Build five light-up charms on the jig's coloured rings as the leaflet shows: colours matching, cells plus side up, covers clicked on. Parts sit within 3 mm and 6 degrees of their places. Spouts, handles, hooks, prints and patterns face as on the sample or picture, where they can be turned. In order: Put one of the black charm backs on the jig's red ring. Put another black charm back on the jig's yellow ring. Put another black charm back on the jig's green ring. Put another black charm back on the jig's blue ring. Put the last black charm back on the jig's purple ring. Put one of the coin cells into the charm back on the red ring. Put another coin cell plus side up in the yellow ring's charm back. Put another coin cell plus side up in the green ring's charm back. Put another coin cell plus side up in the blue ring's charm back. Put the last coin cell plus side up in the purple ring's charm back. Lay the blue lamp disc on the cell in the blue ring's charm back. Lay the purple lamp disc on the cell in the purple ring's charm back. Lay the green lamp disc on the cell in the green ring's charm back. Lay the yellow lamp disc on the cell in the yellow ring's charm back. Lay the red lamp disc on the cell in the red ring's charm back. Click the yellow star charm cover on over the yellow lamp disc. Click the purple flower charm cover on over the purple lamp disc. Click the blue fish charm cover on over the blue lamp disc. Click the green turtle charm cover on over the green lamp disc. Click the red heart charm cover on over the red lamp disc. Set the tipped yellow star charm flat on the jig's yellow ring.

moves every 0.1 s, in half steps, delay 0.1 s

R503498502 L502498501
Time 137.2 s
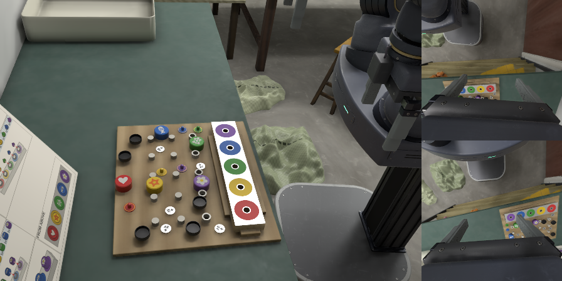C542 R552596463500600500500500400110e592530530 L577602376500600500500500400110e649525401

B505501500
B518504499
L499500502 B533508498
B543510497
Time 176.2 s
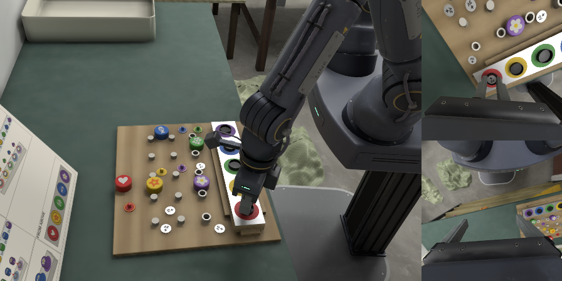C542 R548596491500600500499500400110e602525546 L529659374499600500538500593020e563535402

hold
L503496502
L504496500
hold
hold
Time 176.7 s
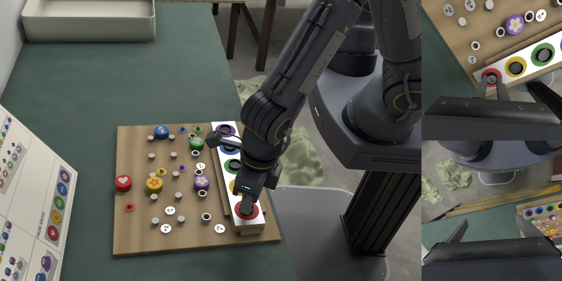C542 R548596491500600500499500400110e602525546 L529659374499600500538500592020e564535402

L502500501
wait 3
L502498501501500498507
hold
hold
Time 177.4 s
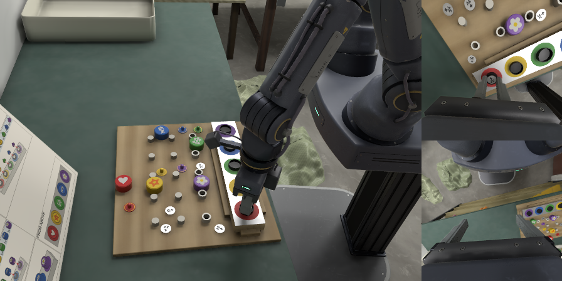C542 R548596491500600500499500400110e602525546 L529659374500600501538499592020e564535402

hold
L502488501
L502470501
L493468496
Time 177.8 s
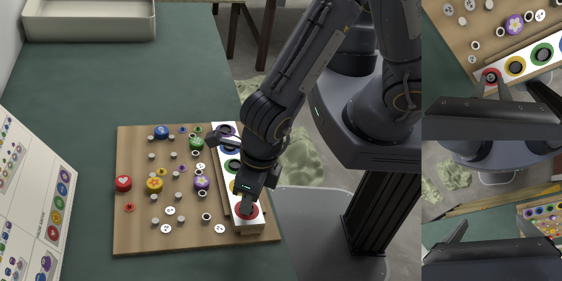C542 R548596491500600500499500400110e602525546 L530657374500600501538499592027e564535403

L482488487
L465508477498502499503
L451520469
L449520468500502500500
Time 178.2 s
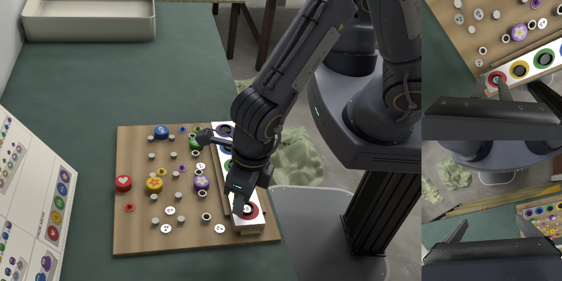C542 R548596491500600500499500400110e602525546 L524656371501600500539500592028e563536403

L459516471
L473510482501502503500
L490504494
hold
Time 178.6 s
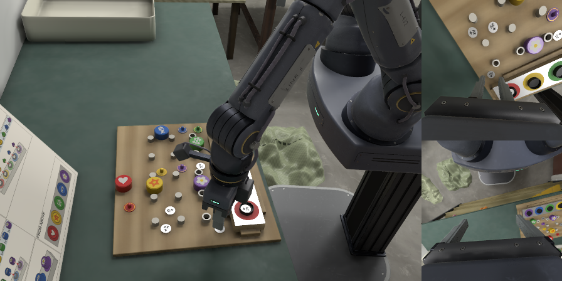C542 R548596490500600500499500400110e602525546 L516659366500600501540499592030e556542400

hold
hold
L502522501
L502544501
L502540501
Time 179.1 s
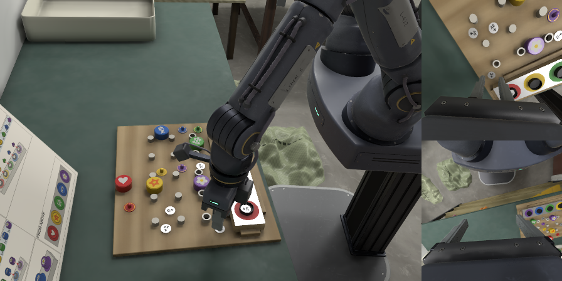C542 R548596491500600500499500400110e602525546 L516661366500600500540500592030e555543400

L500520500500500500487
hold
hold
L502498501
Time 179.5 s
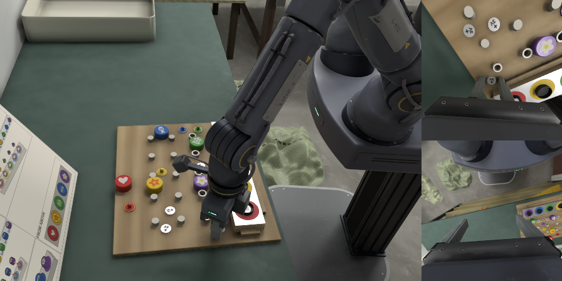C542 R548596491500600500499500400110e602525546 L516667366500600500540499592030e551546398

hold
hold
L502496501
L502480501
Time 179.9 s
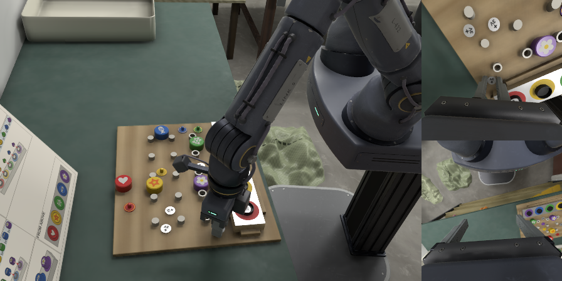C542 R548596491500600500499500400110e602525546 L516667366500600500540500592020e551546398

L503464502500502500500
L506458506500518500500
L507464511500538500500
L510476519500558500500
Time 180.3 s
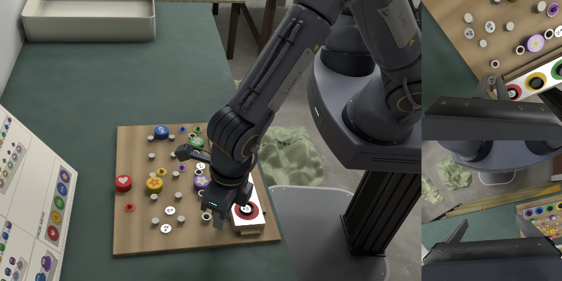C542 R548596491500600500499500400110e602525546 L516660366500600500548500588020e555543399

L511486525500572500500
L513494526500580500500
L514498524500580500500
L515500525500582500500
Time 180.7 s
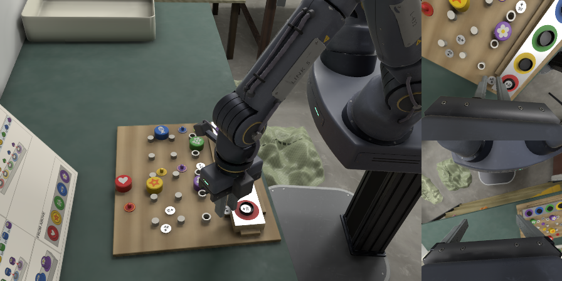C542 R548596491500600500499500400110e602525546 L518658371500600500586500551020e560539398

L514498524500580500500
L514498524500580500500
L513498526500580500500
L515498525500580500500
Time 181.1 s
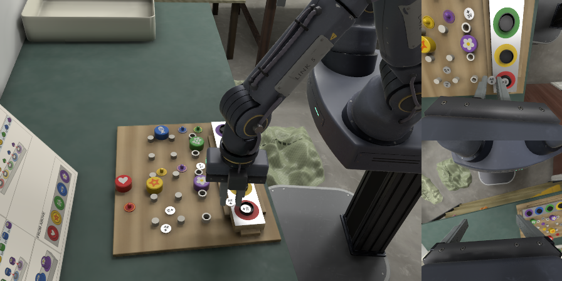C542 R548596491500600500499500400110e602525546 L521658376500600500600500494020e565537395

L514498524500580500500
L513498526500580500500
L513498526500582500500
L513498526500580500500
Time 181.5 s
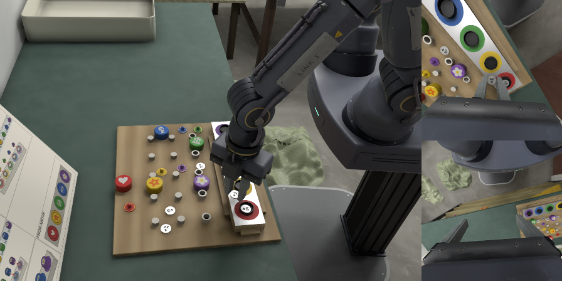C542 R548596491500600500499500400110e602525546 L523658382500600500579500439020e568536392

L514498524500580500500
L514498524500580500500
L514496524500578500500
L511496520500564500500
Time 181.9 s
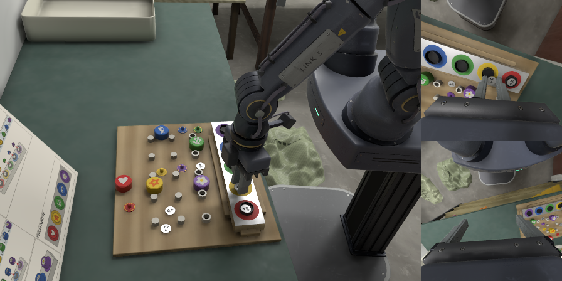C542 R548596491500600500499500400110e602525546 L526658387500600500531500405020e571535390

L509498517501548498500
L504504509500526500500
L502510504500510500500
hold
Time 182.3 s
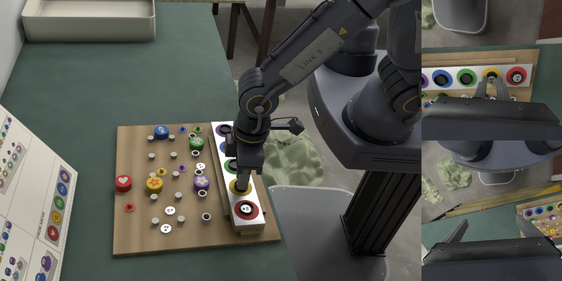C542 R548596491500600500499500400110e602525546 L527658389500600500502500400020e572535388

L502502501
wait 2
L503498499500500500510
L503498499500500500507
L502498501
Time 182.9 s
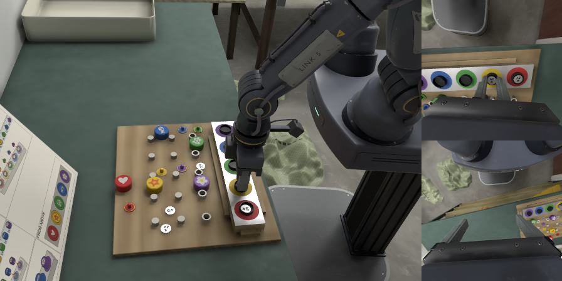C542 R548596491500600500499500400110e602525546 L527659389500600500502500400020e571535388

hold
hold
hold
L502488501
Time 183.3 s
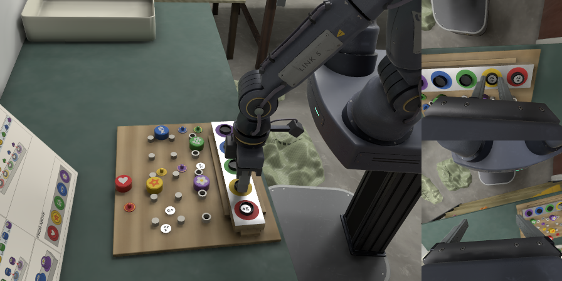C542 R548596491500600500499500400110e602525546 L527659389500600500502500400027e571535388

L502468501
L490466494499502502500
L472484481
L448504465500504500500
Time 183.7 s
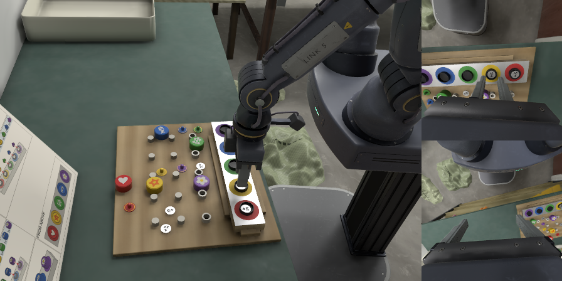C542 R548596491500600500499500400110e602525546 L526654389500600500501500400027e575534388

L427510451500508500500
L418512443500508500500
L415512444500508500500
L415512444500508500500
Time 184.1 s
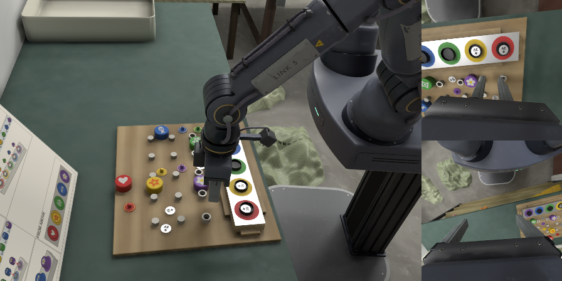C542 R548596491500600500499500400110e602525546 L510656378500600500496500400027e566540385

L413510442500508500500
L424510449499508502500
L438508459499506502500
L460504474
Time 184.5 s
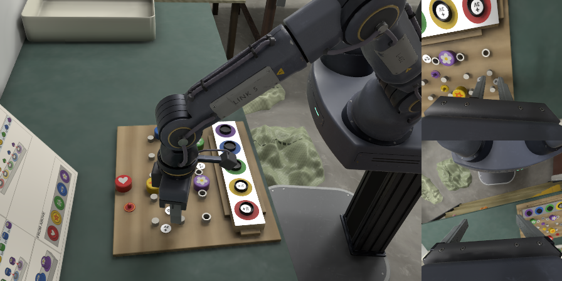C542 R548596490500600500499500400110e602525546 L493659366501600500490500400027e555552381

hold
L499498497
hold
hold
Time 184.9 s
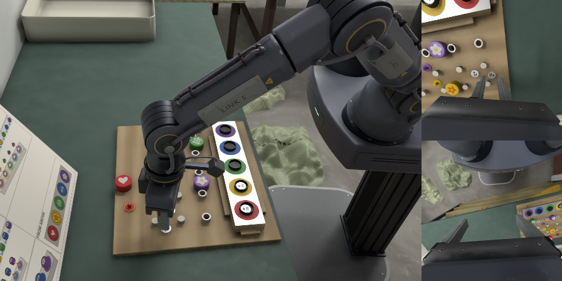C542 R548596491500600500499500400110e602525546 L489659364500600500490500401027e552556380

L502522501
L501544503
L502540501
L500518500499502502490
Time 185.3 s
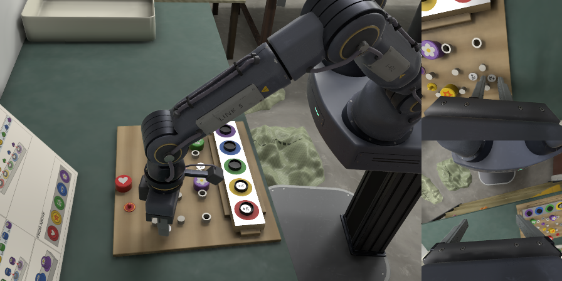C542 R548596490500600500499500400110e602525546 L489665364501600500490500401027e550559379

hold
hold
hold
L502498501
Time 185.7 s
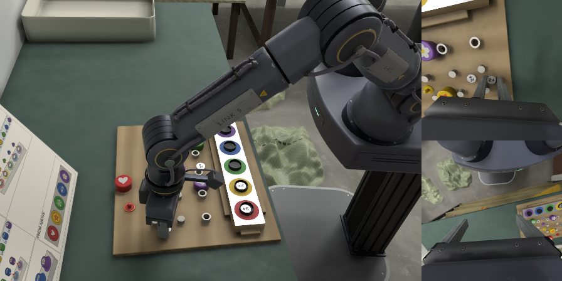C542 R548596490500600500499500400110e602525546 L489667364500600500489500401020e549560379

hold
L502496501
L502480501
L504464505500502500500
L517458519500514500500
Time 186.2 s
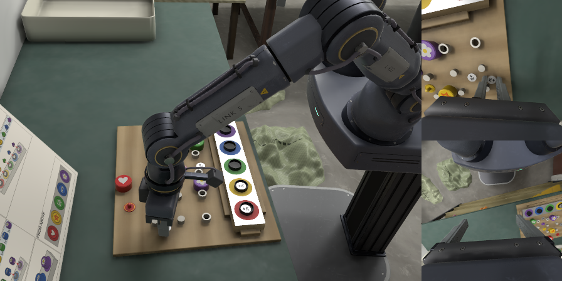C542 R548596490500600500499500400110e602525546 L489664364500600500489500401020e550559379

L532464537500532500500
L549478554500550500500
L562490568500562500500
L569498577501568498500
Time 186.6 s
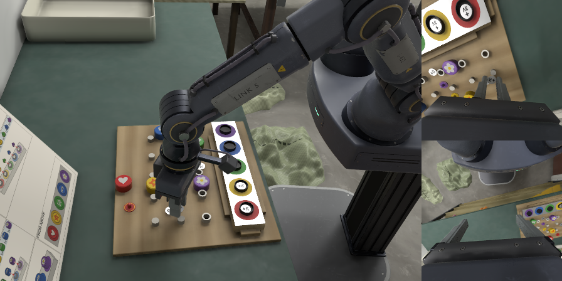C542 R548596490500600500499500400110e602525546 L496658372500600500463500407020e556551380

L568498579501570498500
L569498577500570500500
L569496577500568500500
L569494577500568500500
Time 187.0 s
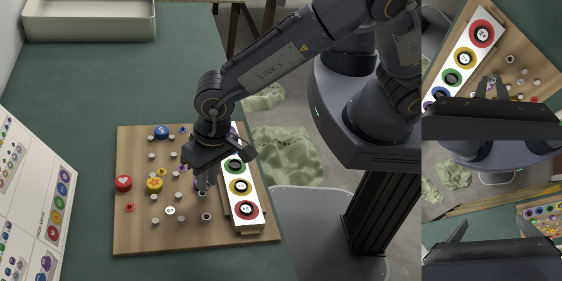C542 R548596491500600500499500400110e602525546 L510658389500600500422500437020e563544382

L564492572500566500500
L555494560501556498500
L543496546501542498500
L524504526500524500500e502500497
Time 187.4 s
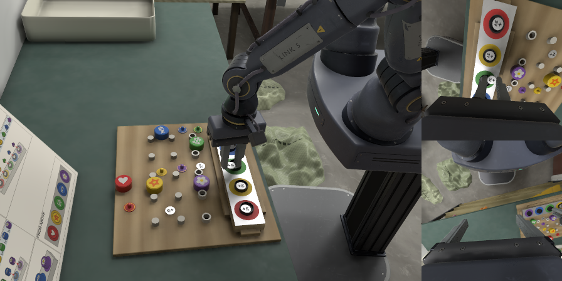C542 R548596491500600500499500400110e602525546 L523657403500600500403500477020e569538385

L508510509e494506494
hold
L500502500
hold
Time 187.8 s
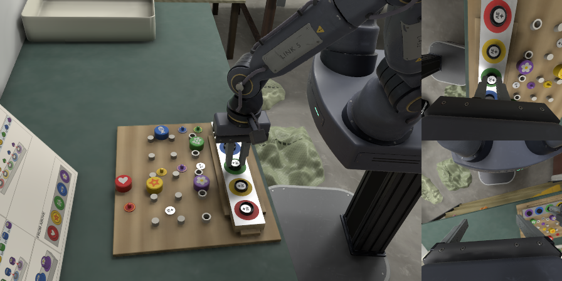C542 R548596491500600500499500400110e602525546 L524659405500600500401500484020e569539384

hold
L503498499500500500507
hold
hold
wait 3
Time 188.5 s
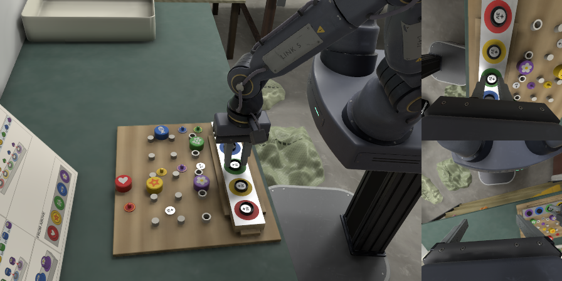C542 R548596491500600500499500400110e602525546 L525659405500600500401500484027e569539384

L502488501
L502470501
L491468504500500500503
L473490507
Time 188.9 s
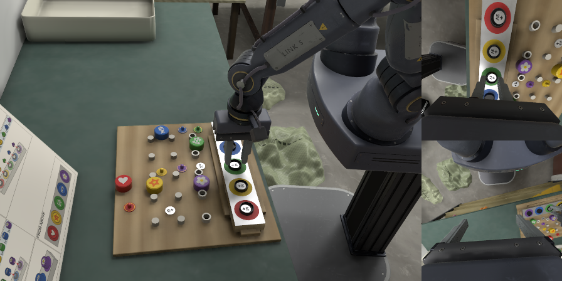C542 R548596491500600500499500400110e602525546 L524656405500600500401500484027e571537384

L450510510
L431520515
L428520516500502500500
L441516514
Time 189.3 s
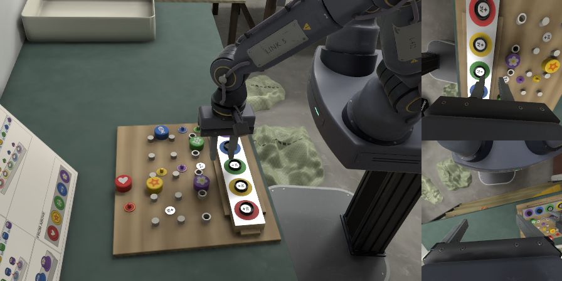C542 R548596491500600500499500400110e602525546 L514657407500600500401500484030e564541385

L461510507
L484504504
hold
hold
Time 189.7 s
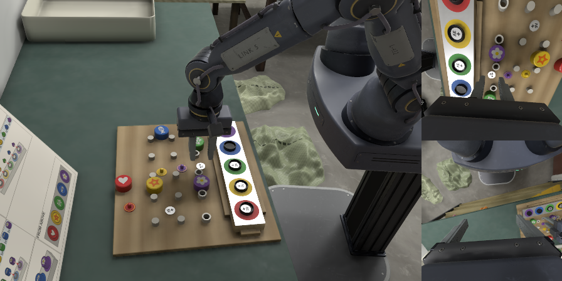C542 R548596491500600500499500400110e602525546 L505659409500600500401500485030e557546386

hold
L503524499
L503544499
L503538499
